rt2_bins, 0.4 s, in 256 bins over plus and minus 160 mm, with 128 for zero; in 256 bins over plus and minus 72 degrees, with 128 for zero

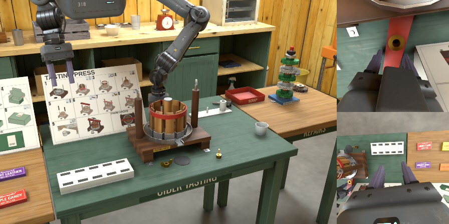R 507 -299 1126, 35 -1 -94, 0 -100 1, 47. L 354 160 803, 10 -5 -99, -44 -90 0, 58. Base. Camera 1603 -569 1518, -77 48 -42, 53 85 1

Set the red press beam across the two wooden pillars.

0 128 128 128 128 128 128 127 155 115 124 132 136 128 98 128 128 128
